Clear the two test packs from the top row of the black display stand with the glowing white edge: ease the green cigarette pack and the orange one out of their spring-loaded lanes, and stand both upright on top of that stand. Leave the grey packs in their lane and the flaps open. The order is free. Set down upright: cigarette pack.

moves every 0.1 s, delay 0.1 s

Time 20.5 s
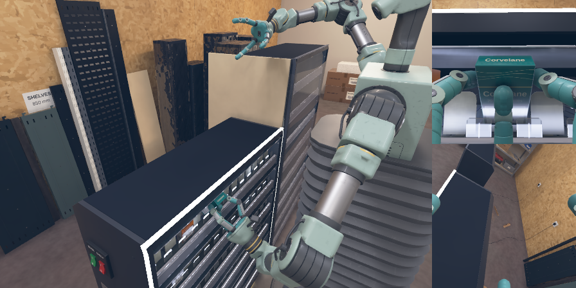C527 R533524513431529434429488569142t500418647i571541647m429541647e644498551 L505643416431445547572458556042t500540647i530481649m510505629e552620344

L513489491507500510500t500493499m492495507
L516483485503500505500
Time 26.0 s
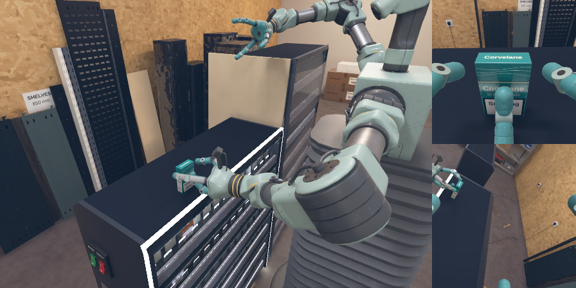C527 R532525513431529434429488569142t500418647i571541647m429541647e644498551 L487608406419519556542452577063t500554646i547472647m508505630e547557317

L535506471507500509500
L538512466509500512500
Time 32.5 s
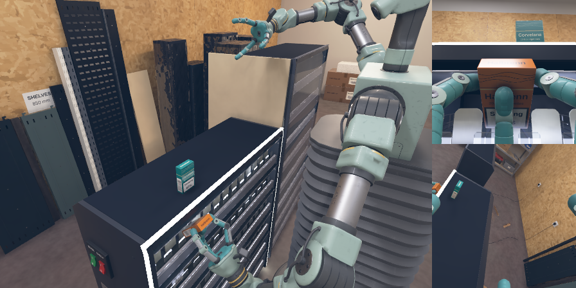C527 R533524513431529434429488569142t500418647i571541647m429541647e644498551 L494636384436437544575461554040t500541646i527480648m508505630e559614332

L511459464491500486500t500490500
L506453466490500484500t500487500m501500500
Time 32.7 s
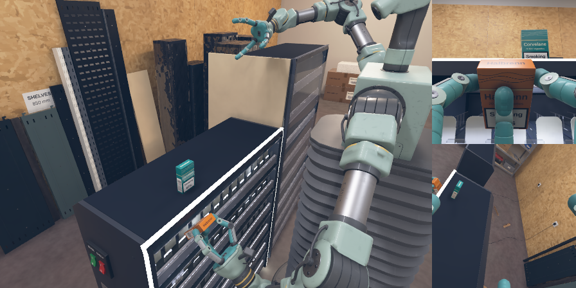C527 R533524513431529434429488569142t500418647i571541647m429541647e644498551 L496632379433442546573459555040t500541647i527480648m508505630e559609327

L500447470488500483500t500484499
L497443474488500482500t500484497
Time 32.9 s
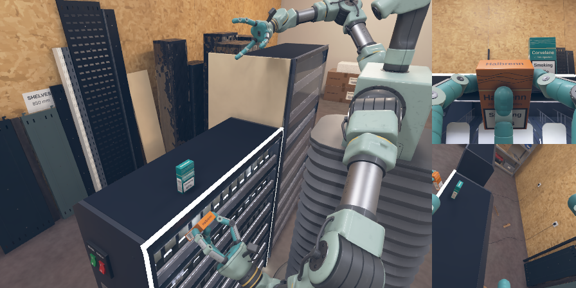C527 R533524512431529434429488569142t500418647i571541647m429541647e644498551 L496625373428451549569456558039t500538648i527478648m509505630e557595319

L495444479488500483500t500486496m499500500
L494449482489500484500
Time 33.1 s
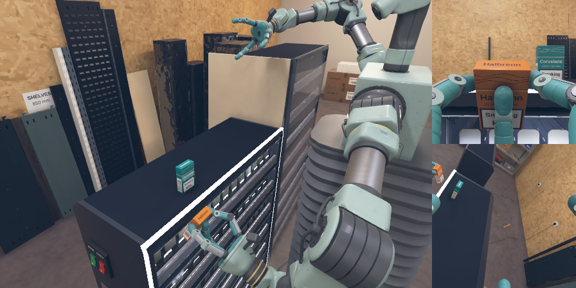C527 R533524512431529434429488569142t500418647i571541647m429541647e644498551 L495614368422465553563453562039t500534648i528475649m509505630e550569315

L495460487492500488500
L497471490494500492500e489448510
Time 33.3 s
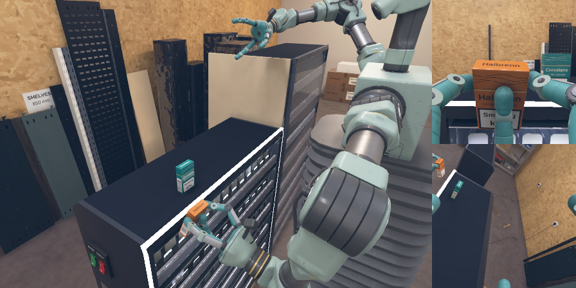C527 R532525513431529434429488569142t500418647i571541647m429541647e644498551 L494609366420473554560452564038t500534647i529475649m508505630e548561316

L499483494497500496500e495472506
Le499488502
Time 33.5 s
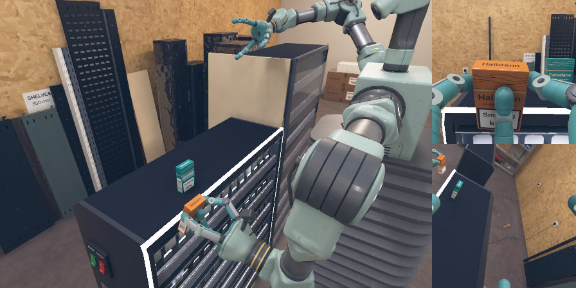C527 R532525513431529434429488569142t500418647i571541647m429541647e644498551 L493605365419478555558451565038t500533647i529475649m508505630e545550318

hold
hold
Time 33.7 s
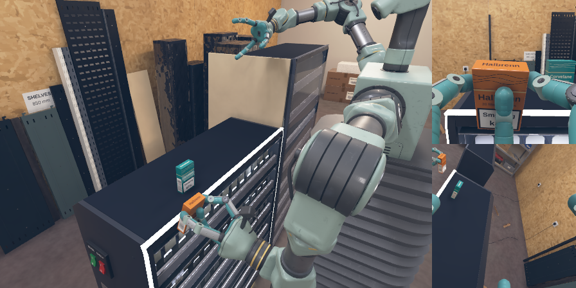C527 R533524513431529434429488569142t500418647i571541647m429541647e644498551 L493604364419479555557451566038t500533647i529475649m508505630e544547319

hold
hold
hold
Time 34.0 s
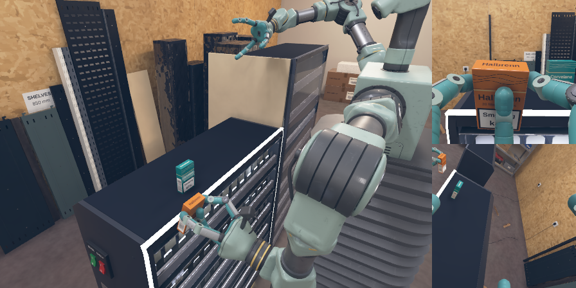C527 R532525513431529434429488569142t500418647i571541647m429541647e644498551 L493604364419479555557451566038t500533647i529475649m508505630e544547319

hold
L502498501
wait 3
L497496504500500499500
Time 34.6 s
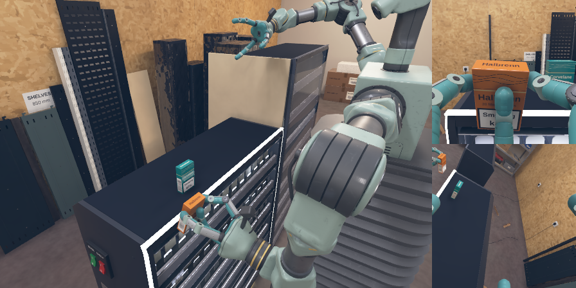C527 R533524513431529434429488569142t500418647i571541647m429541647e644498551 L493604365419479555557451566038t500533647i529475649m508505630e544547319

L492495508499501497500
L482493515498501494500
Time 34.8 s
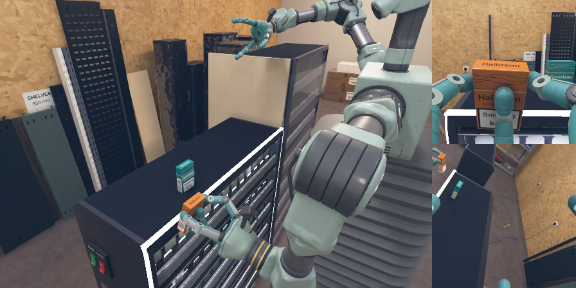C527 R533524513431529434429488569142t500418647i571541647m429541647e644498551 L493604365419479555557451566038t500533647i529475649m508505630e544547319

L473492522497501491500
L464491529496501488500
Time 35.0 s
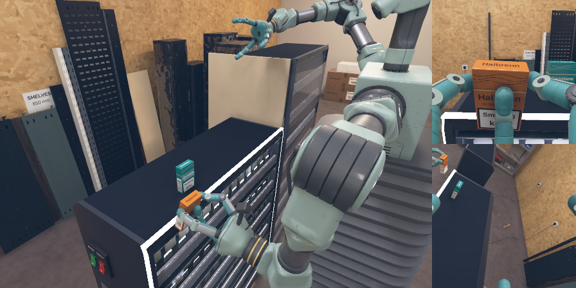C527 R533524513431529434429488569142t500418647i571541647m429541647e644498551 L490603367419482556556450566038t500533647i529475649m508505630e544545320

L458493532495501487500
L458496532494501488500e485481518
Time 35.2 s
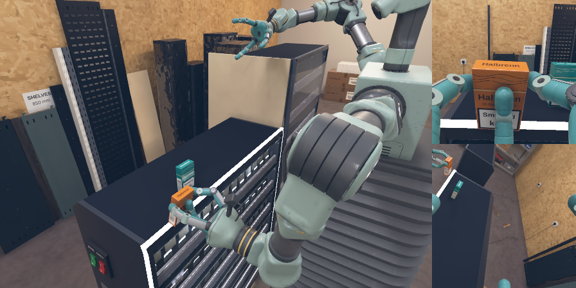C527 R533524513431529434429488569142t500418647i571541647m429541647e644498551 L485602371418487556554448566038t500533647i529475649m508505630e542542322

L461500529494500489500
L469504523494500492500
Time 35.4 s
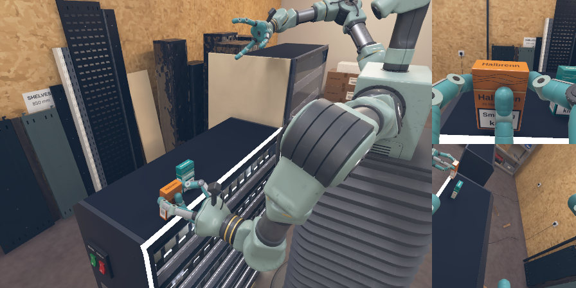C527 R532525513431529434429488569142t500418647i571541647m429541647e644498551 L478602376418495557550446568038t500533647i529475649m508505630e540538324

L477507518495500494500
L486508511497500496500
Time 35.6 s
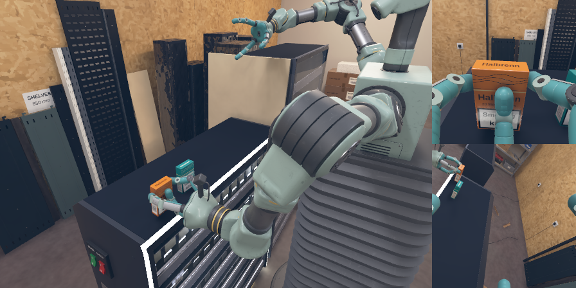C527 R532525513431529434429488569142t500418647i571541647m429541647e644498551 L472602381418501557548446569038t500533647i529475649m508505630e538537326

L493508505
L498507502
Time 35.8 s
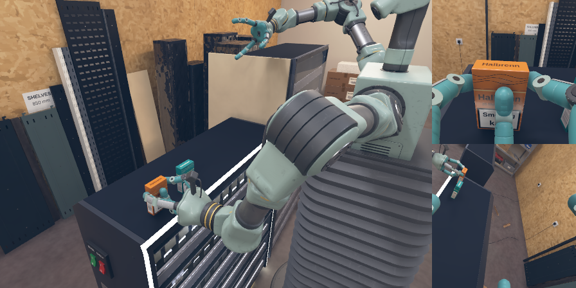C527 R532525513431529434429488569142t500418647i571541647m429541647e644498551 L468604383418504557546446571038t500533647i529475649m508505630e537538327

L501505500
L502502500
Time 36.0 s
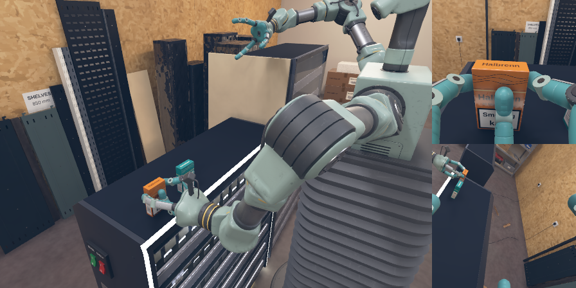C527 R533524513431529434429488569142t500418647i571541647m429541647e644498551 L468606383418505557546446571038t500533647i529475649m508505630e537539327

L502501500
hold
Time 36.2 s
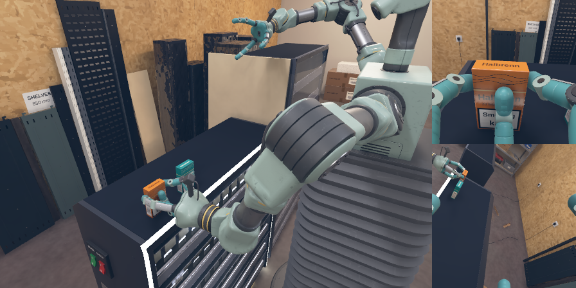C527 R533524513431529434429488569142t500418647i571541647m429541647e644498551 L468607383418505557546446571038t500533647i529475649m508505630e537540327

hold
hold
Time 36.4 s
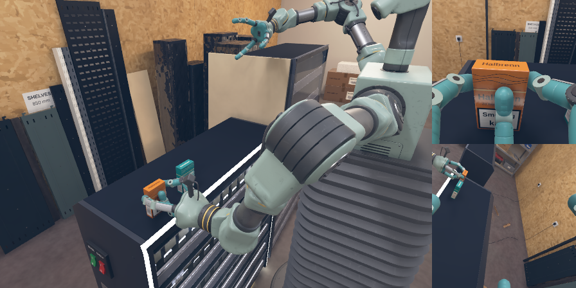C527 R533524513431529434429488569142t500418647i571541647m429541647e644498551 L468607383418505557546446571038t500533647i529475649m508505630e537541327

Lt500521500i515491500
Lt500524500i517490500
Lt500526500i516489500
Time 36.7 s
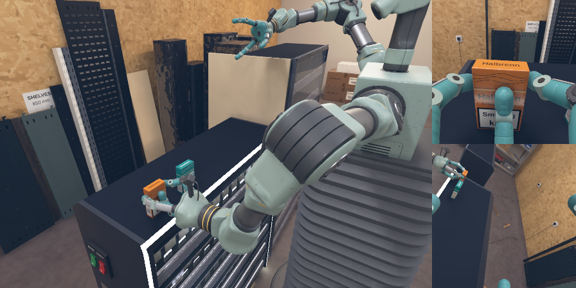C527 R533524513431529434429488569142t500418647i571541647m429541647e644498551 L468607383418505557546446571047t500541648i534473649m508505630e537541327

Lt500515498i512496498
Lt500502499i504503498
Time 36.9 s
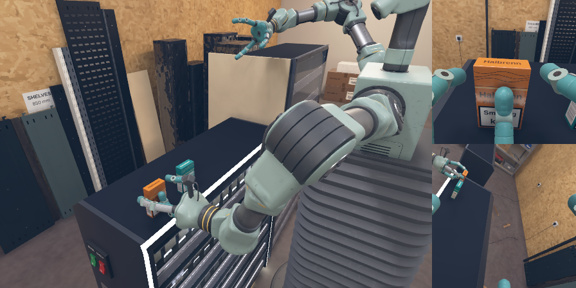C527 R532525513431529434429488569142t500418647i571541647m429541647e644498551 L468607383418505557546446571064t500555648i544467649m508505630e537541327

Lt500495499i501506498
Lt500494500i499505499
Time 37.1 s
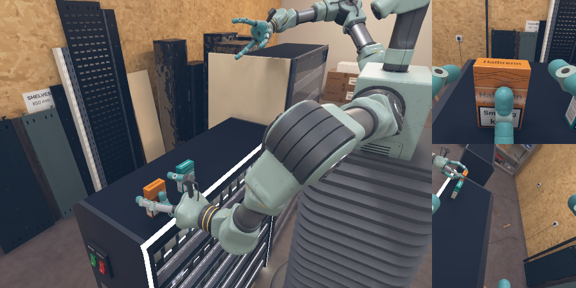C527 R532525513431529434429488569142t500418647i571541647m429541647e644498551 L468607383418505557546446571069t500561646i548467648m508505630e537541327

Lt500496500i499503499
hold
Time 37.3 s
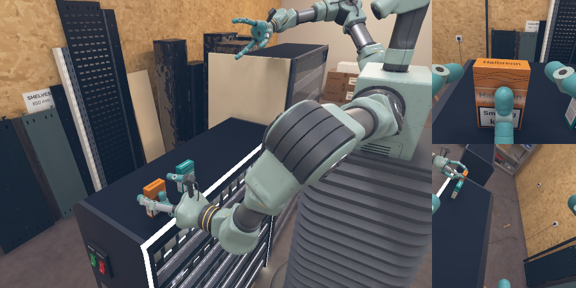C527 R533524513431529434429488569142t500418647i571541647m429541647e644498551 L468607383418505557546446571064t500556646i547471647m508505630e537541327

Li500501500
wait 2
L504498499
L507498497
L512497493
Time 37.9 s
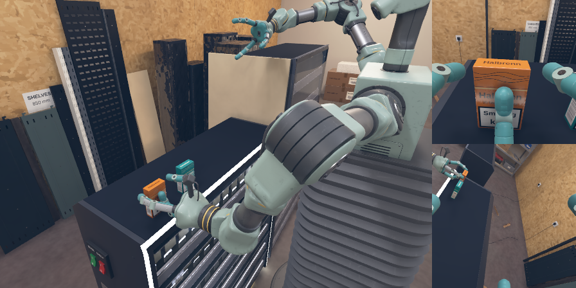C527 R533524513431529434429488569142t500418647i571541647m429541647e644498551 L468607383418505557546446571063t500554646i547472647m508505630e537541327

L517496489
L524495485500500501500
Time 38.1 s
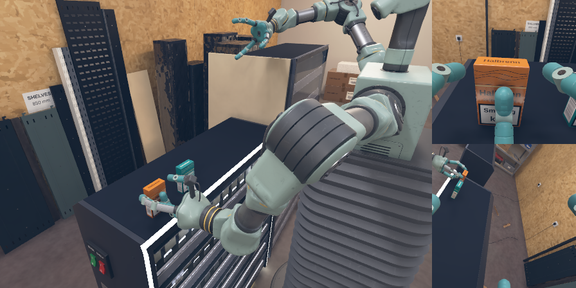C527 R532525513431529434429488569142t500418647i571541647m429541647e644498551 L469607382418505557546446571063t500555646i547472647m508505630e537540327

L530495481500500502500
L535494476500500503500e506491497
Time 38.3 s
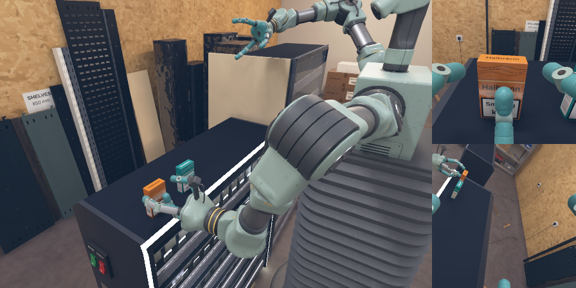C527 R533525513431529434429488569142t500418647i571541647m429541647e644498551 L472607380418505557546446571063t500555646i547472647m508505630e538538326

L538494473500500504500e506492497
L538494473499500505500
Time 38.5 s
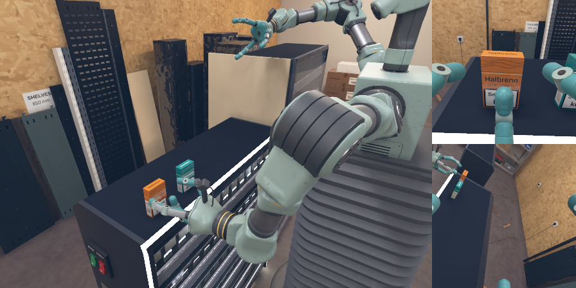C527 R533524513431529434429488569142t500418647i571541647m429541647e644498551 L477606377418504557546447571063t500555646i547472647m508505630e539537326

L536495476
L528495481500500504500
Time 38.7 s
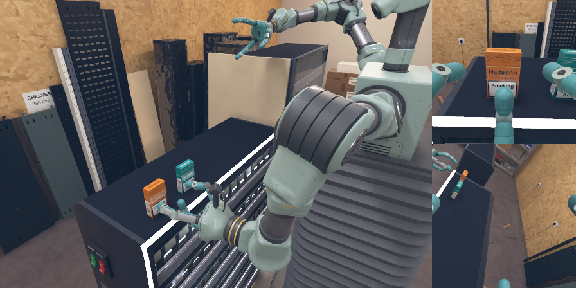C527 R533525513431529434429488569142t500418647i571541647m429541647e644498551 L484605371418502557548449571063t500555646i547472647m508505630e541535325

L520496487500500503500
L512497492
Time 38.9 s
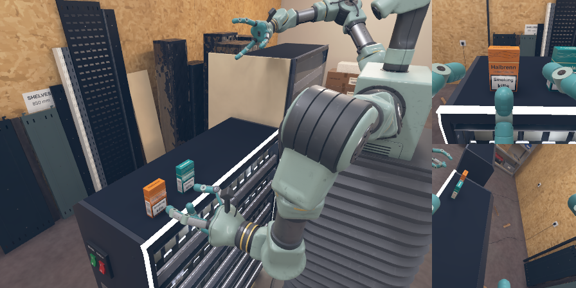C527 R533524513431529434429488569142t500418647i571541647m429541647e644498551 L488605368418502557548449571063t500555646i547472647m508505630e541534325

hold
hold
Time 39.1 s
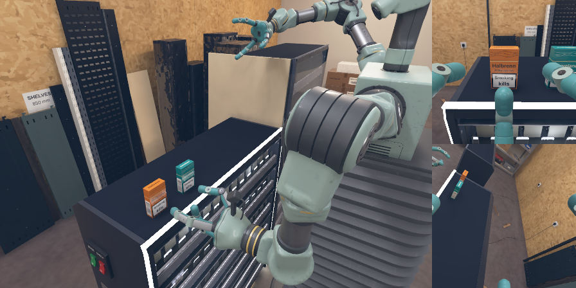C527 R533524513431529434429488569142t500418647i571541647m429541647e644498551 L490604367418500557549450571063t500555646i547472647m508505630e542535324

hold
hold
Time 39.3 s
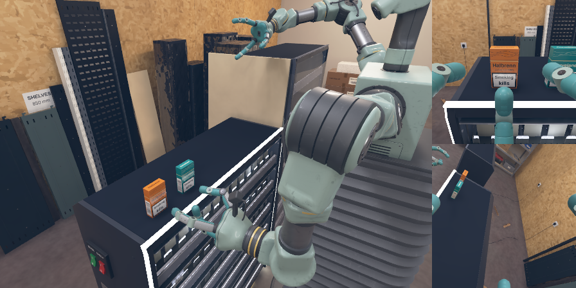C527 R533524513431529434429488569142t500418647i571541647m429541647e644498551 L491604366418500557549450571063t500555646i547472647m508505630e542535324

hold
hold
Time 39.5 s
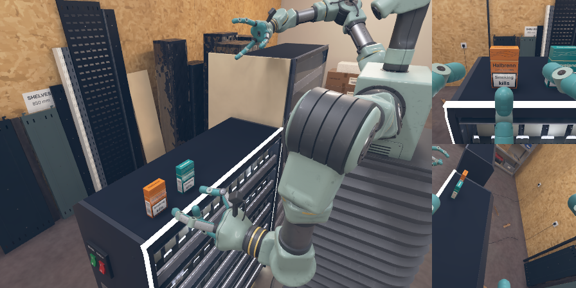C527 R532525513431529434429488569142t500418647i571541647m429541647e644498551 L491604366418500557549450571063t500555646i547472647m508505630e542535324

hold
hold
